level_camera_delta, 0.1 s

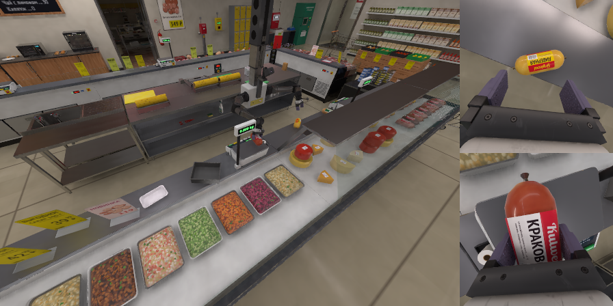R 269 1046 1256, -12 88 -47, -88 -30 -35, 73. L 875 1021 1821, 31 90 -31, -71 0 -71, 94. Base. Camera 1257, 0 71 71, 100 0 0

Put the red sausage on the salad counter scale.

R500504499500500500492 L500500499
